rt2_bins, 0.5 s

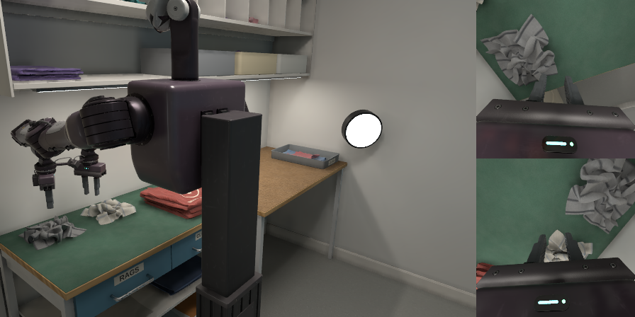R 634 -44 977, 1 0 -100, 88 48 1, 34. L 643 117 977, 2 -1 -100, -89 45 -2, 32. Base. Camera -616 676 1517, 57 -78 -28, -80 -60 3

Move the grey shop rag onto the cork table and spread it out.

0 130 125 128 128 130 135 177 130 126 128 130 132 128 181 128 128 128
